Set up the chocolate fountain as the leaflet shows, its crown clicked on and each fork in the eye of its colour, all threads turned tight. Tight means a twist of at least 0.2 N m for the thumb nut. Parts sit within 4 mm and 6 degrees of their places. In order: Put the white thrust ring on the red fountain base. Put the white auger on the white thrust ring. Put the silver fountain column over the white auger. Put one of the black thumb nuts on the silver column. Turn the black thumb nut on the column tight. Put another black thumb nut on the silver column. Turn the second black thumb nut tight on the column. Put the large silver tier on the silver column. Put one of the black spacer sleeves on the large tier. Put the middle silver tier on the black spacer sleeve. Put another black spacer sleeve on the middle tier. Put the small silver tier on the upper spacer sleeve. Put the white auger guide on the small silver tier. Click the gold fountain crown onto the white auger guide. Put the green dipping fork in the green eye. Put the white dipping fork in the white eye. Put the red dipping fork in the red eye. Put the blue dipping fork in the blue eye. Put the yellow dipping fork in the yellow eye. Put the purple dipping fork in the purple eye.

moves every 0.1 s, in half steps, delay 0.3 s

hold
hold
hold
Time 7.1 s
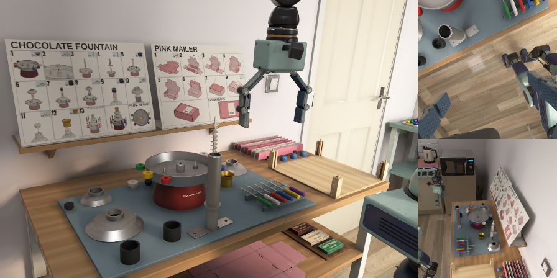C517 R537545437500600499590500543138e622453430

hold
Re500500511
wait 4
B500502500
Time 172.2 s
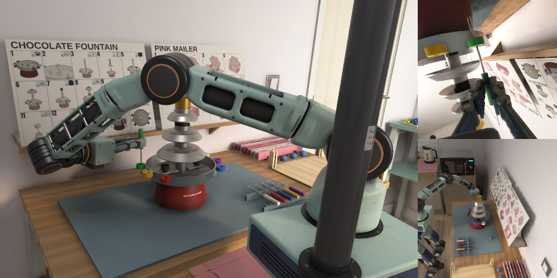C517 R451581490557512581418502557011e480523416

R500514500
R500508500
R500504500
R500502500500500500510
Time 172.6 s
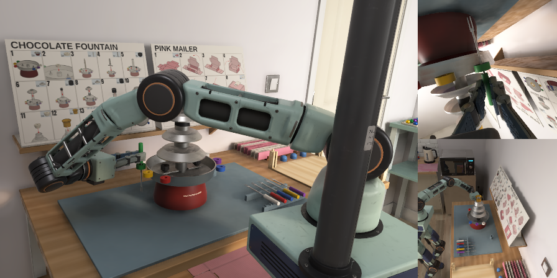C517 R451589490557512582418502557011e479527416

hold
hold
hold
hold
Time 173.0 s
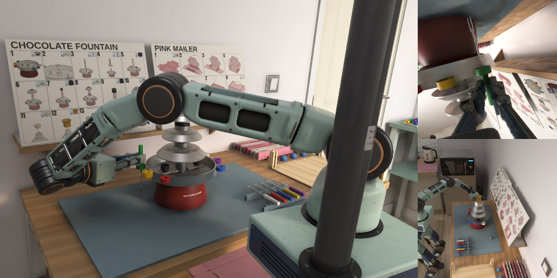C517 R451590490557512582418502557012e479528416

hold
hold
hold
hold
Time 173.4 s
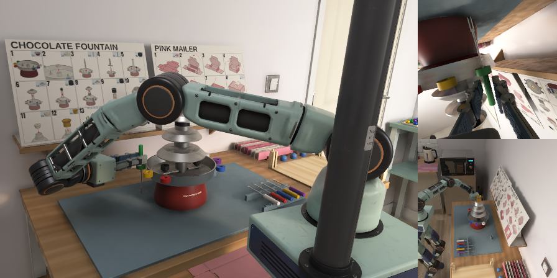C517 R451590490557512582418502557021e479528416

hold
hold
R490498486
R483496472500500500495
R480494456497504501500
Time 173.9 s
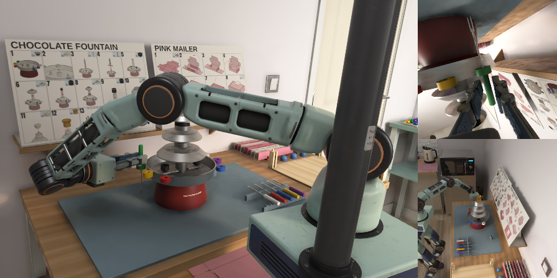C517 R451590490557512582418502557021e479528416

R492492448494510504500
R529490445485522511500
R572486446478536519500e521418508
R599484452475546527500
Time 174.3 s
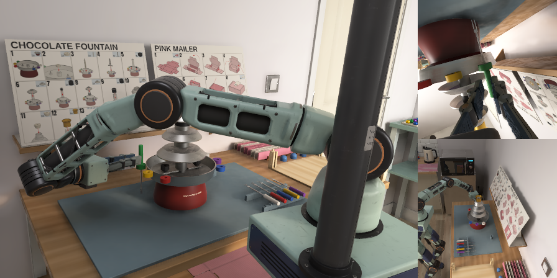C517 R447589481559514579420502560016e478530413

R609486456473550531500
R612488463474552535500
R615490469478554536500
R615494477481554538500
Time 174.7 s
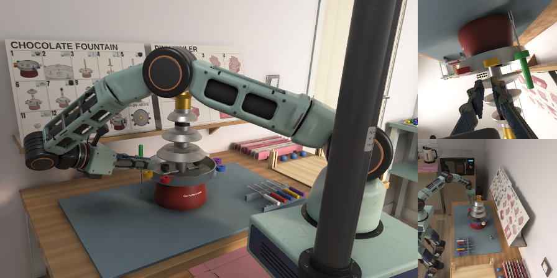C517 R463586471573535559437501577016e482515415

R616496486485554539500
R617498502489552541500
R620502516493552540500
R621508531496552539500
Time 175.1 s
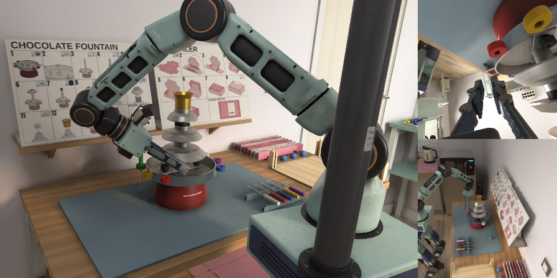C517 R487584465575562524469501595016e498490425

R617512542500550539500
R612518553505548538500
R608522558507546537500
R601528560512548537500
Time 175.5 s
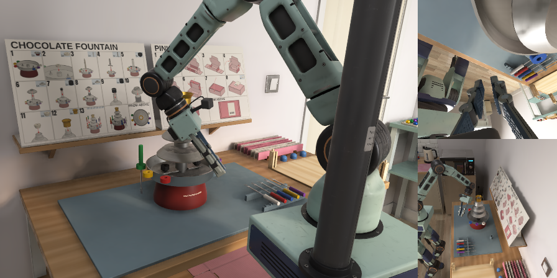C517 R512585469557582496507501600016e523471432

R596534558516548536500
R585540552519548535500
R576544548521548534500
R563550543527548531500
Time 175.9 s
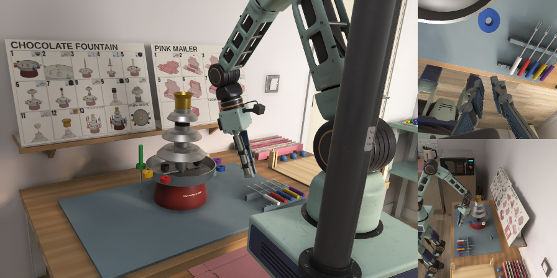C517 R538592483524596487546501589016e547463434

R552550537527546525500
R536540524523536519500
R520528516517524513500
R506516507509512505500
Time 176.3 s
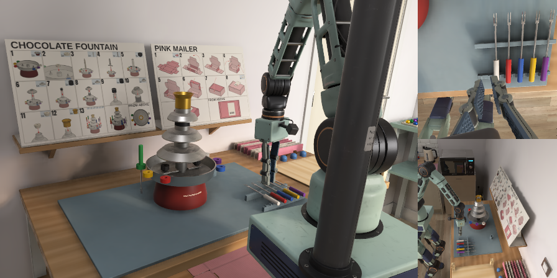C517 R551601491500600498571501570016e556462437

R497508501504506501500
R494502498
hold
R498500499
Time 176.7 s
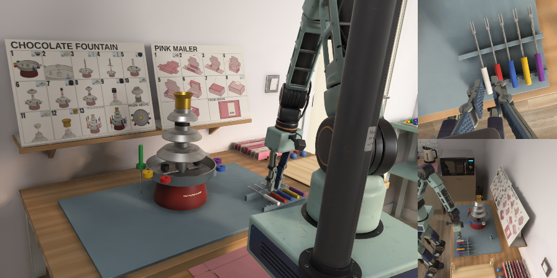C517 R555606494493599509582500558016e562463440

hold
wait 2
R499512502
R499526502
R497534503
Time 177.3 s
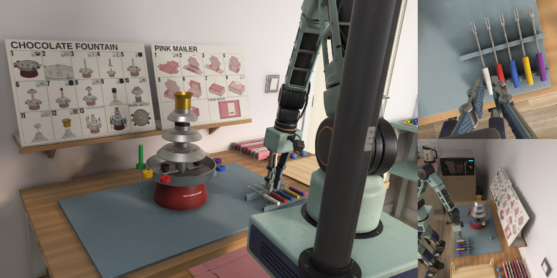C517 R554606494493599509582500557016e561463439

R497536503
R499530502
R499520502
R497510501
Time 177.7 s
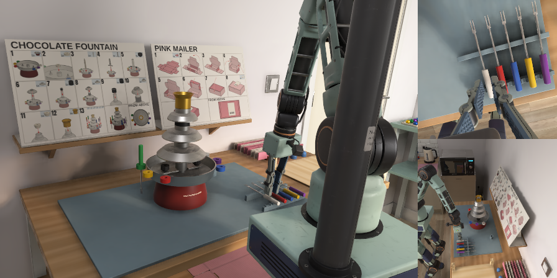C517 R553612494493599509582500557016e561466445

R499506502
R500504500
R500502500
hold
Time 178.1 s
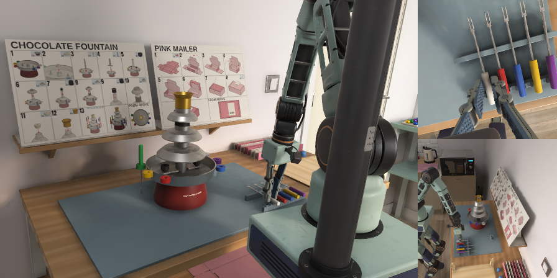C517 R553616494493599509582500557016e561468448

R500500500500500500483
hold
hold
hold
